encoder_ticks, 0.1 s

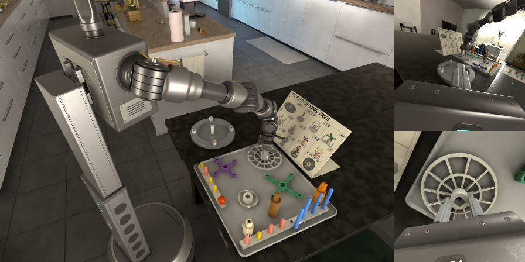R joints 66 21 -127 34 -43 20 -3, 586 -397 824, 0 0 -100, -85 -53 0, 39. L joints 15 38 -30 73 -49 44 12, 482 208 988, 30 -95 0, -95 -30 0, 0. Torso joints 934. Base. Camera -272 -827 1753, 52 57 -64, 71 -70 -5
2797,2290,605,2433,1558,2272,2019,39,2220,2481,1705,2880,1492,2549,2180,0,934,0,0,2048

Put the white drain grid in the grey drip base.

2819,2313,619,2486,1544,2245,2023,0,2219,2481,1705,2880,1492,2549,2180,0,935,0,0,2048
